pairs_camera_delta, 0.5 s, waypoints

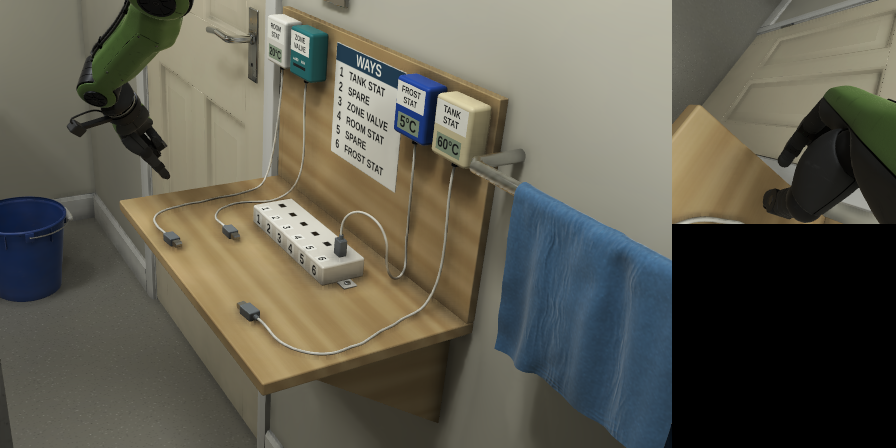R -319 -97 1477, 56 75 35, -33 -19 93, 13, tips 15 27 125, 15 67 126, 7 43 74, -10 40 66. Camera 621, 6 -90 -43

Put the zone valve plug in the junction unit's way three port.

position x=+57 y=+16 z=-30 rotation rx=-0.3 ry=+33.6 rz=+1.2 thumb thumb_x=+0 thumb_y=+0 thumb_z=+0 index index_x=+0 index_y=+0 index_z=+0 middle middle_x=+0 middle_y=+0 middle_z=-1 ring ring_x=+0 ring_y=+0 ring_z=+0
